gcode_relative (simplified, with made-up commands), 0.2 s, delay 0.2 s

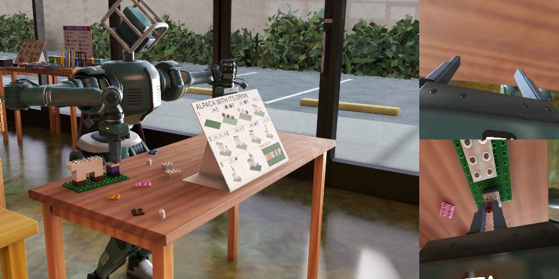R 340 -338 70, 0 1 -100, -100 7 0, 14. L 269 352 117, -1 0 -100, 0 -100 0, 110. Base. Camera 1520 -1263 503, -62 74 -24, 77 64 1

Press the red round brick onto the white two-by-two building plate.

T1 G91 G1 X0.0 Y0.0 Z6.9 A0.1 B0.1 C0.0 S24.4
